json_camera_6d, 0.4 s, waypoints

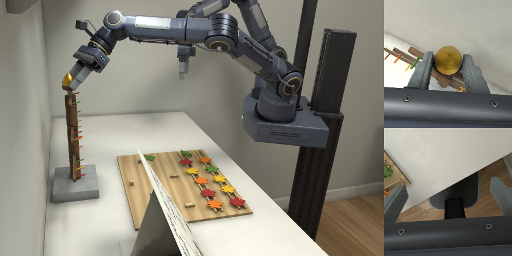R -35 -234 1462, -6 93 36, 12 -35 93, 110. L -349 -128 981, -56 80 -20, -67 -29 68, 38. Base. Camera 591, 6 -93 -36
{"right": {"position": [-0.035, -0.234, 1.462], "rotation": [-0.990, -0.101, 0.094, 0.124, -0.348, 0.929], "gripper": 0.110}, "left": {"position": [-0.349, -0.128, 0.981], "rotation": [-0.490, -0.517, -0.701, -0.669, -0.292, 0.683], "gripper": 0.038}, "base": [0.000, 0.000, 0.000]}

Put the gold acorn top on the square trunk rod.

{"right": {"position": [-0.035, -0.234, 1.462], "rotation": [-0.990, -0.102, 0.094, 0.124, -0.347, 0.930], "gripper": 0.110}, "left": {"position": [-0.350, -0.127, 0.980], "rotation": [-0.603, -0.584, -0.543, -0.432, -0.334, 0.838], "gripper": 0.028}, "base": [0.001, 0.000, 0.000]}
